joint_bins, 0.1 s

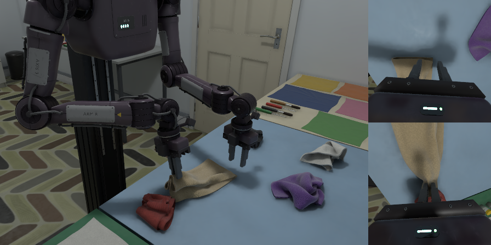R joints -2 21 -35 108 -36 -82 -7, 381 -86 865, 26 -4 -97, 96 -14 26, 7. L joints 8 -2 -17 84 21 -92 75, 478 130 846, 0 0 -100, 98 -19 0, 40. Torso joints 860. Base. Camera 852 -688 1425, -53 72 -45, 80 60 2

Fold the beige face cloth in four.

145 144 99 132 145 132 140 12 128 128 128 128 128 128 128 93 128 128 128 128
